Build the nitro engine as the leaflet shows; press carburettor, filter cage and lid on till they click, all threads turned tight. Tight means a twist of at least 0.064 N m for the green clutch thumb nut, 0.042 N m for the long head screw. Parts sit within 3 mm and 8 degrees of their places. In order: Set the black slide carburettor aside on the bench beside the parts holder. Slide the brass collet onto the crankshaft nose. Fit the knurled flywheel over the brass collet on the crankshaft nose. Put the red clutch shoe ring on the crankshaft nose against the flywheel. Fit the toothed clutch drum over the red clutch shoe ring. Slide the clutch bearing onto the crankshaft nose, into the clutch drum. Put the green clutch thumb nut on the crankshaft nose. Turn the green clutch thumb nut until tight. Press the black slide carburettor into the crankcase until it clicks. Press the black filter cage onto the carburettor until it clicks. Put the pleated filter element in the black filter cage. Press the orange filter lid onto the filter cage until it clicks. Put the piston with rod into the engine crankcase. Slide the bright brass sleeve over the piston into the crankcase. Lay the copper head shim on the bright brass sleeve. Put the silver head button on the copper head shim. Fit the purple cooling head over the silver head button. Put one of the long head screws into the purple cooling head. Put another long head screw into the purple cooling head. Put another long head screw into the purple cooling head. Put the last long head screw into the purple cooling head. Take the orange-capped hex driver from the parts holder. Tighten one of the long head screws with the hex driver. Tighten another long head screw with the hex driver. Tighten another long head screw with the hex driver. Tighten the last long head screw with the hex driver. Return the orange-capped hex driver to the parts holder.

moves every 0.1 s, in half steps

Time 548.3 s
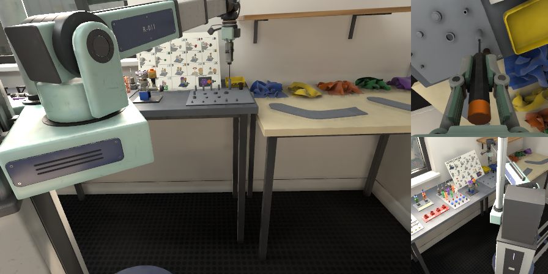C527 R528540542500600500541500591017e516486520

R500516500
R500516500
R500514500
R500514500
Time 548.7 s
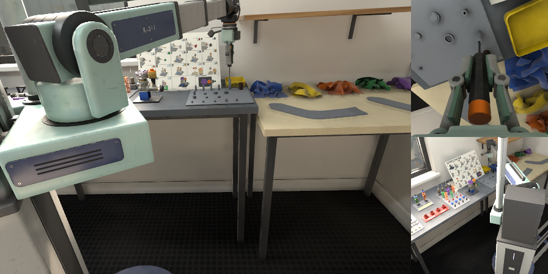C527 R528542542500600500541500591017e516488520

R500514500
R500516500
R500516500
R500516500
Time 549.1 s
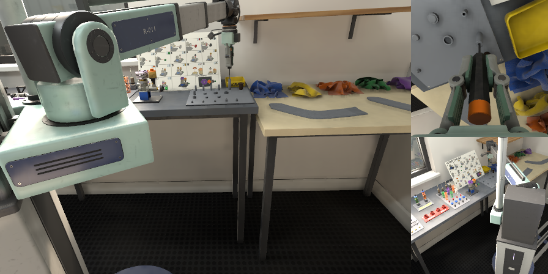C527 R528545542500600500541500591017e516490520

R500516500
R500516500
R500516500
R500516500
